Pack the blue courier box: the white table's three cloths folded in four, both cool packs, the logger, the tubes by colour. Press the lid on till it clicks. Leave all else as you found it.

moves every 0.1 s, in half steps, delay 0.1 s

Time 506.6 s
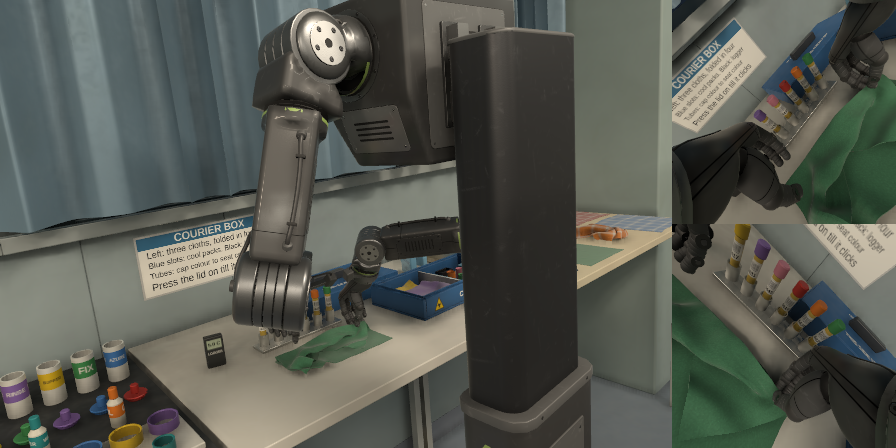C511 R500613524513598484436521574000t515537601i517550605m503549604r489546602l477547592e582552498 L464605497499600501546502411031t512482604i517439605m503439605r489438602l477437592e478550402

L490524514500468500500
L493528511500474500500
L496532507500482500500
L499530504
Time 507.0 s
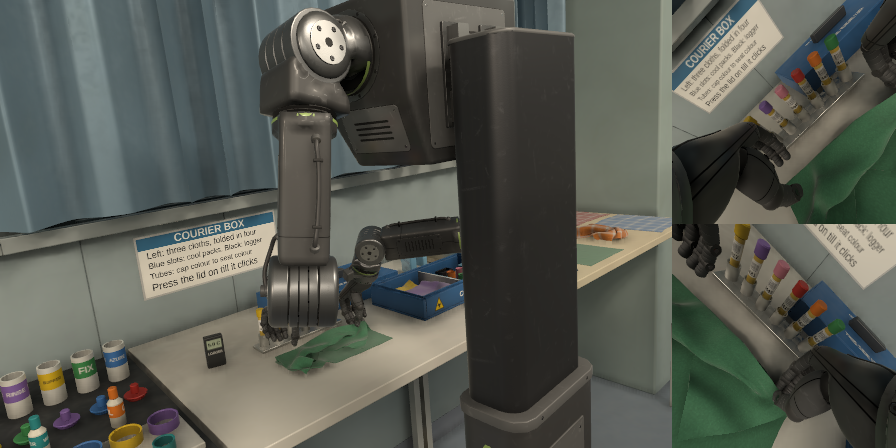C511 R500613524513598484436521574000t515537601i517550605m503549604r489546602l477547592e582552498 L462609499499600501561501421031t512482604i517439605m503439605r489438602l477437592e484552406

L500522500501494502500
hold
hold
L501502498500500500500
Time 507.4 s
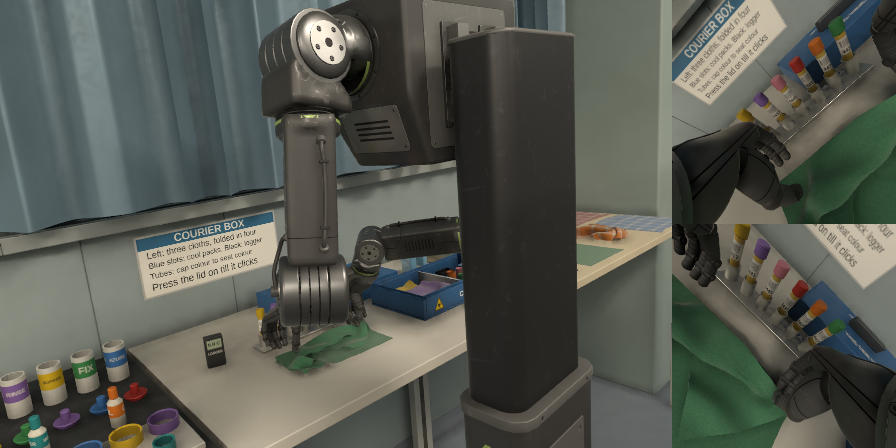C511 R500613524513598484436521574000t515537601i517550605m503549604r489546602l477547592e582552498 L462612499498600501564502423031t512482604i517439605m503439605r489438602l477437592e486552408

hold
hold
L500504500
L500510500499500498500
L500514500
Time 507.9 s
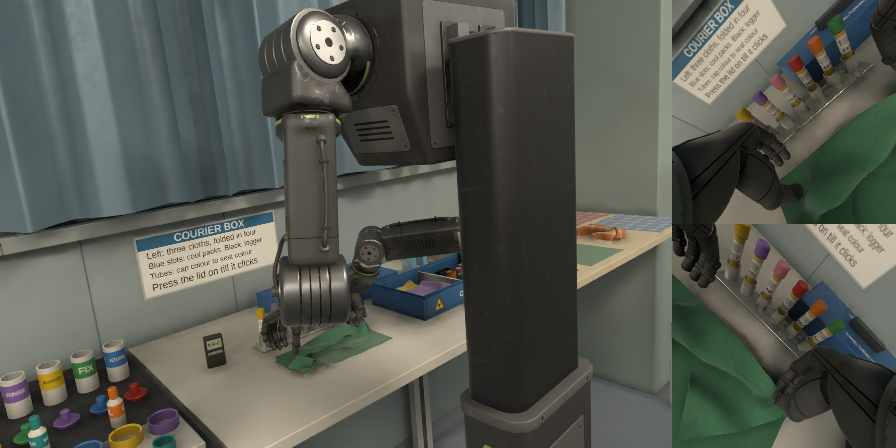C511 R500613524513598484436521574000t515537601i517550605m503549604r489546602l477547592e582552498 L462613499499600501564502423031t512482604i517439605m503439605r489438602l477437592e486552408

L500516500
L499512498
hold
hold
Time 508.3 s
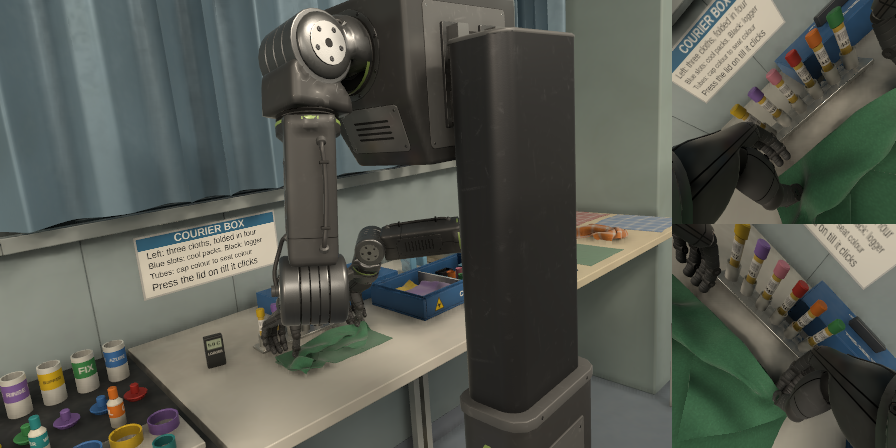C511 R500613524513598484436521574000t515537601i517550605m503549604r489546602l477547592e582552498 L462615499499600500564501423031t512482604i517439605m503439605r489438602l477437592e486553409

hold
hold
L502502499
L502504499
L502504499
